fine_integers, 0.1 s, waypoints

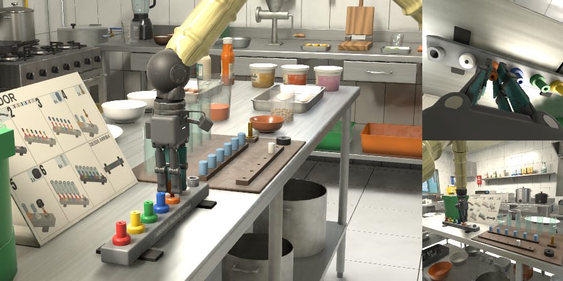R 791 -59 956, -1 0 -100, 40 92 0, 13. Base. Camera 803 1324 1388, -6 -97 -24, -100 7 -1
79120,-5920,95573,-6330,-30694,33,1330,0,0,0

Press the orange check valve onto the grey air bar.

79120,-5920,94073,-6317,-30647,-31,48,-54,2,4
